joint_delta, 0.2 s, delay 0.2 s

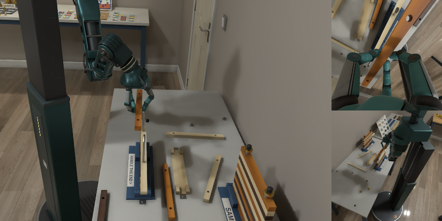R joints 104 25 112 44 -111 137, 61 -419 296, 5 -3 -100, -82 56 -6, 20, tips 0 -26 152, 13 7 149, -13 7 149. Torso joints 836. Base. Camera -486 -1252 864, 55 67 -50, 79 -61 6

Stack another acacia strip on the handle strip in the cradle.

R497502450489530463485t500517493i489494494m510494494 B500500500
